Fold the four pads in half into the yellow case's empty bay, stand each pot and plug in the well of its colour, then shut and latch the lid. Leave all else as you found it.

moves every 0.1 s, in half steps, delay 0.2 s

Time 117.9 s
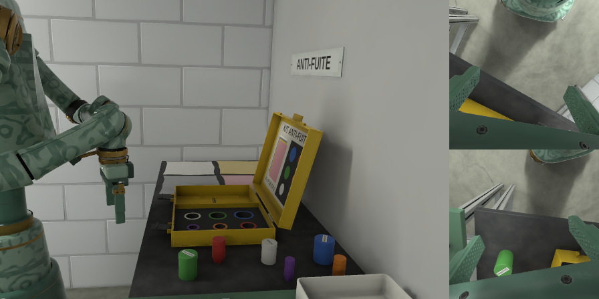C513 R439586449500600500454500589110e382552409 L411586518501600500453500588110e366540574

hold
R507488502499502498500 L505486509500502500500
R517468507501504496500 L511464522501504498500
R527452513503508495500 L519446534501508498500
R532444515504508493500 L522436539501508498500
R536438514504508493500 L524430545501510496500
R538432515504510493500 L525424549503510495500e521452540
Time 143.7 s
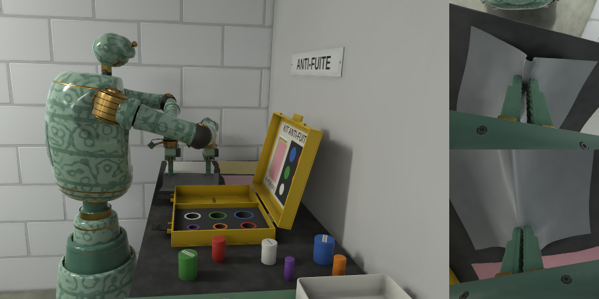C513 R486614628501600500488500599002e481557557 L444614624501600500488500599009e430541692

R499440498501500502500 L501440498
R500440500 L501440498
R500444500 L501442498
R499446498 L500446500e496466501
R499450498 L500452500
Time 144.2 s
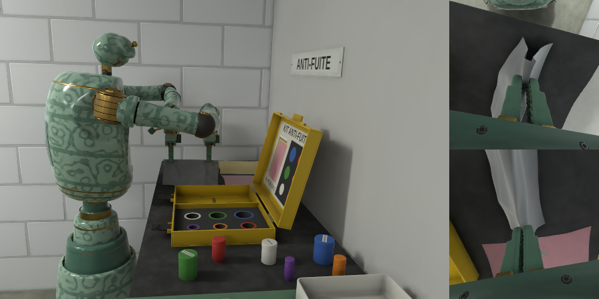C513 R487598628500600501487499599002e484547556 L445598624501600500488500599009e430528692

R500456500 L502456499
R500460500 L501458498
R501464498 L499464498
R499478498 L500478500
R500492500
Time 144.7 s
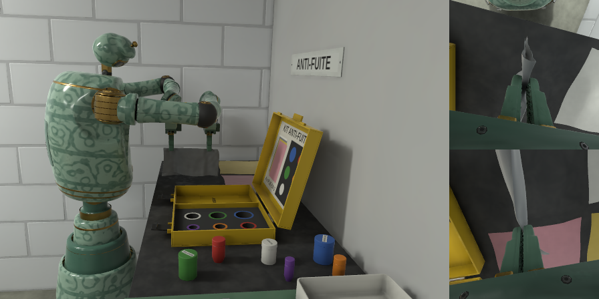C513 R487585628500600500487500599002e485536556 L445585623500600500488500599009e428517693

hold
hold
hold
hold
hold
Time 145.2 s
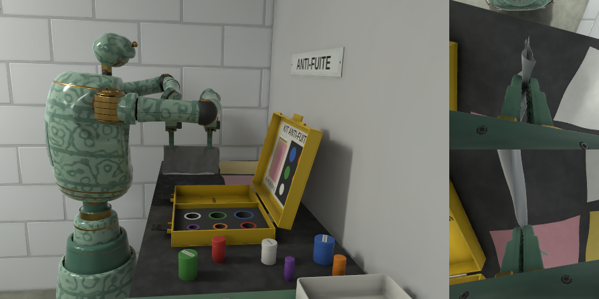C513 R487584628500600500487500599002e485535556 L445584624500600500488500599009e428516693

hold
hold
hold
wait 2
B500496499
B501485498
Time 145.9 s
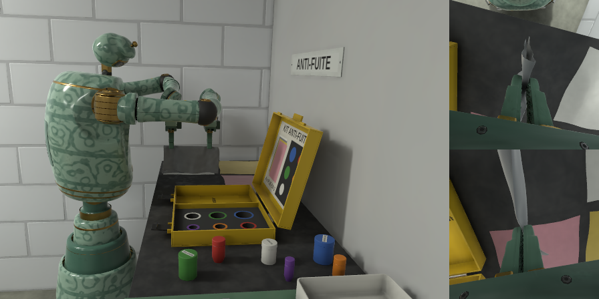C513 R487584628500600500487500599002e485535556 L445584623500600500488500599009e428516693

B501473497
L501498491501500502500 B502462496
B502453495
B502449495
L500500500 B502448494
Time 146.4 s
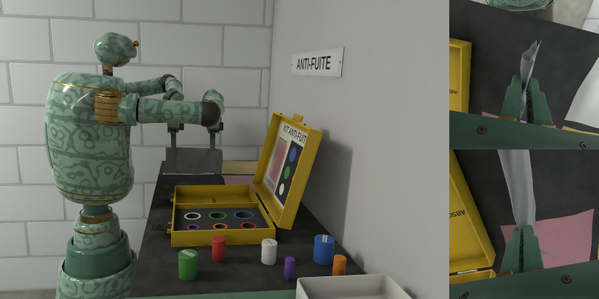C513 R493584614500600500488500599002e491535539 L451584610500600500489500599009e436516677

B502450494
B502456495
B502465497
B501478498
B500490499
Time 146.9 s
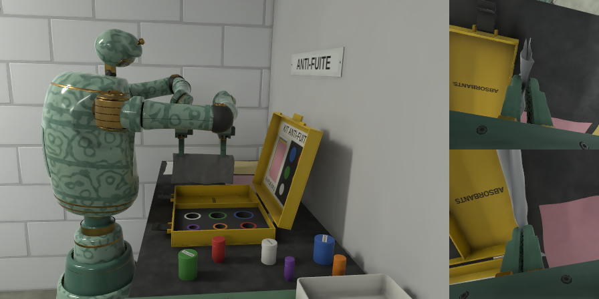C513 R503584589500600501490499600002e499535518 L461584586499600500491500600009e447516656

hold
hold
hold
hold
hold
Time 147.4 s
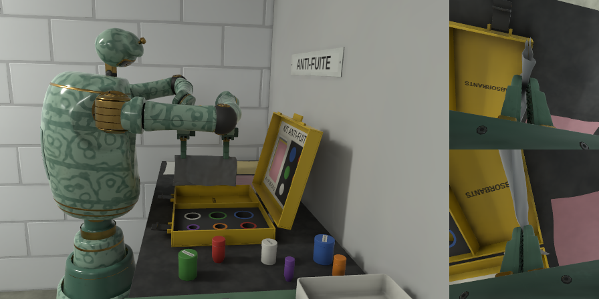C513 R505584584500600500491500600002e502535512 L464584581500600500491500600009e449516651

hold
hold
hold
hold
hold
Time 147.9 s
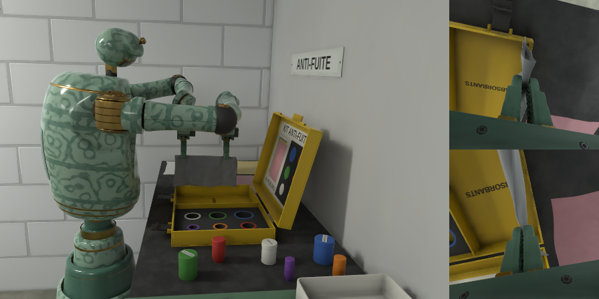C513 R506584584500600500491500600002e502535512 L464584581500600500491500600009e449516651

hold
hold
hold
hold
hold
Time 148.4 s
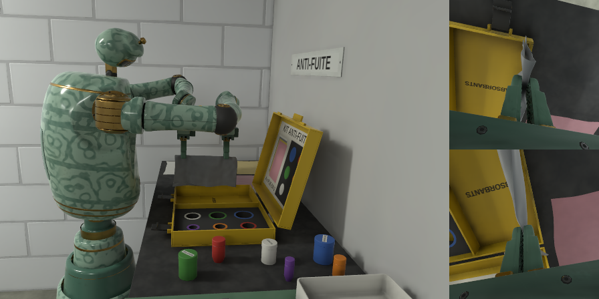C513 R506584584500600500491500600002e501535512 L464584581500600500491500600009e449516651

hold
hold
hold
hold
hold
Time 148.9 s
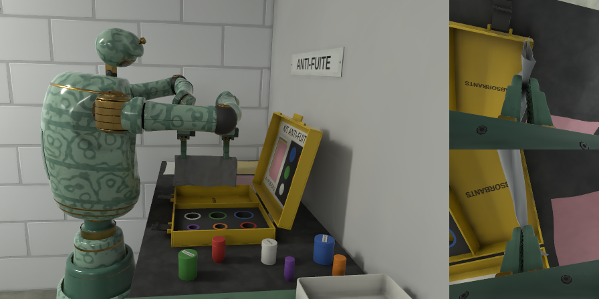C513 R506584584500600500491500600002e501535512 L464584581500600500491500600009e449516651

hold
hold
hold
hold
hold
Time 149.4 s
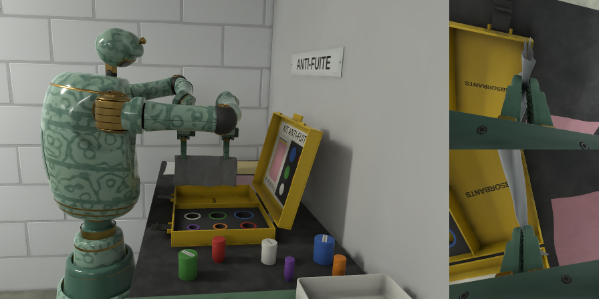C513 R506584584500600500491500600002e501535512 L464584581500600500491500600009e449516651

hold
R511498495 L512498492
R526496490500498500500 L524496484500498500500
R532496488 L530496480
R528496489500498500500 L530496480499496498500
R522498491499496498500 L524498484
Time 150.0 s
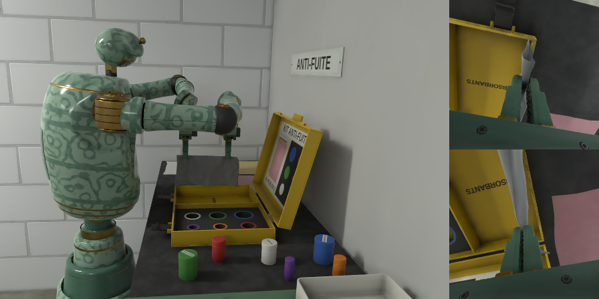C513 R509583583499600500490500599002e502535511 L467583579499600500490500600009e451516648

R519500492 L519500488499498498500
R511508496 L512506492500498500500
R504518501 L506514498502498499500
R499526504 L501524502
R497530505 L497532505
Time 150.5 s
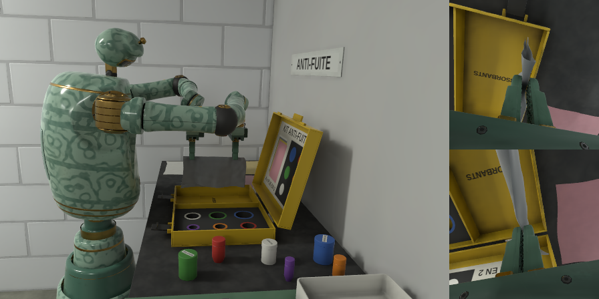C513 R514584581500600500488500599002e502536510 L473584576500600500488500599009e453517644

R498530507500498500500 L498532507
R499524509 L499528509
R497522509 L497524509
R496518507 L497518509
R497510505 L497510505
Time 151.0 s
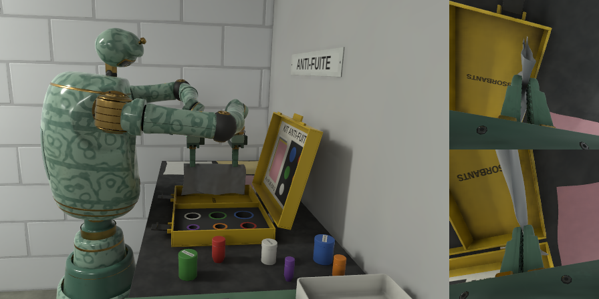C513 R514592583500600500487500599002e501542512 L473592578500600501488499599009e453523645

hold
hold
R499498498
hold
hold
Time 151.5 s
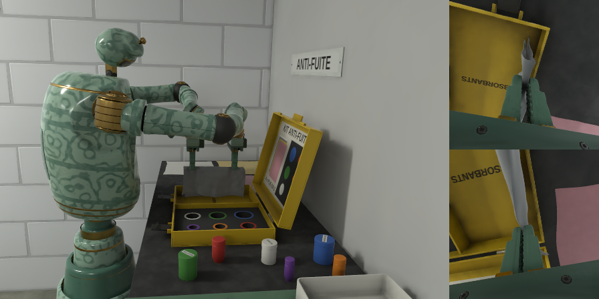C513 R514594584500600500487500599002e501543513 L472594578500600501488499599009e453524646

hold
R499498498
hold
hold
R500500500
hold
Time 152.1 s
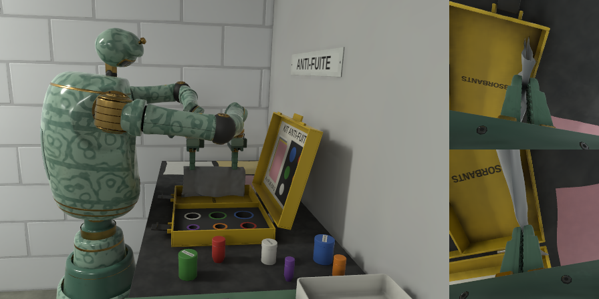C513 R514594583500600500487500599002e501543513 L473594578500600501488499599009e453524646

hold
R499506496 L499506496
R498514492502500499500 L500516492
R499520490 L500520487
R500520487502500501500 L500520485502500499500e508520485
R500522485502500501500 L500520485504500501500
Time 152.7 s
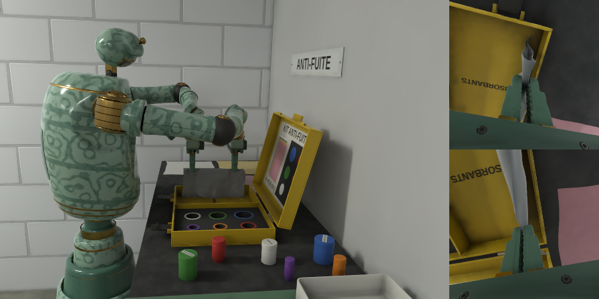C513 R514597582500600501487499599002e501545511 L473597577500600501488499599009e454526644

R499522484504500501500 L499520484504500501500
R502520480506502500500e498526471 L500520481504500501500
R502520479506500500500 L502520479506500500500
R501522477506500500500 L502522479506500500500
R501522477506500500500 L501524477506500500500
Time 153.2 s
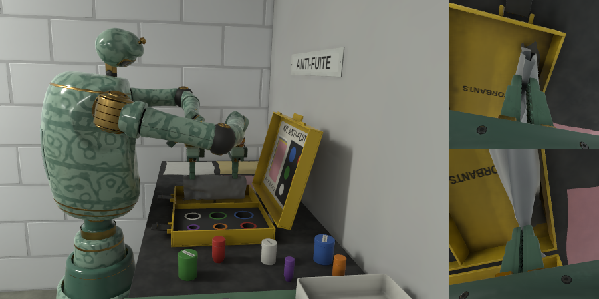C513 R515603578499600505488495599002e500549506 L473603573499600505488495599009e456529639

R501526475507500502500 L503524474506500500500
R503526474507500502500 L503524474506500500500
R501526475506500500500 L501524475506500500500
R501526477506500500500 L501524475506500500500
R501524477506500500500 L501526477506500500500
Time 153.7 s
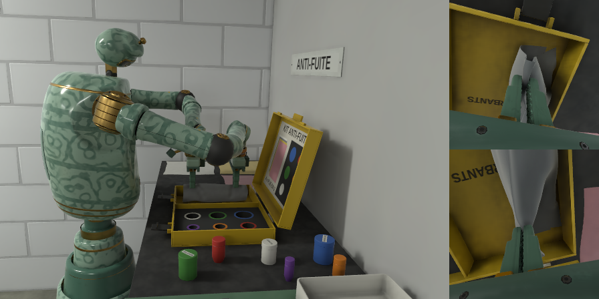C513 R516610571498599511488489599002e499555496 L474609566498599511488489599009e459532628

R503524474506500500500 L503524476506500498500
R501524477506500500500 L503522476504500499500
R501522477504500501500 L501522477504500501500
R502520479504500501500 L500520479504500501500
R500518481504500501500 L500518479504500499500
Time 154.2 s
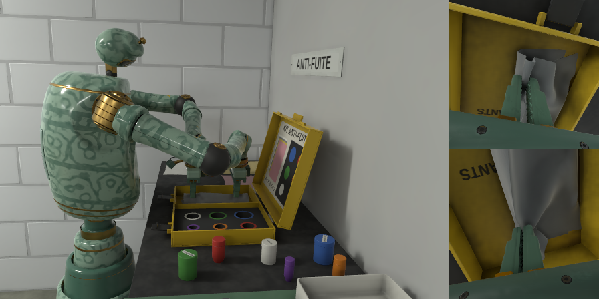C513 R517617564498599517488483598002e496561486 L475617559497598517488483598009e461538615

R500518481 L500518481
R500516481502500501500 L500516481502500499500
R501516483 L501514483
R501514483502500499500 L501514483502500499500
R499510490502500499500 L500510487
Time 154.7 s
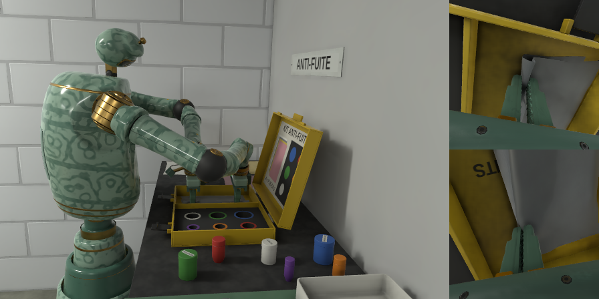C513 R517622559497598520488480597002e494564482 L475621554497598520488480597009e461541609

hold
hold
R500496500500500500522 L501498502500500500515
R501494498 L501496502
hold
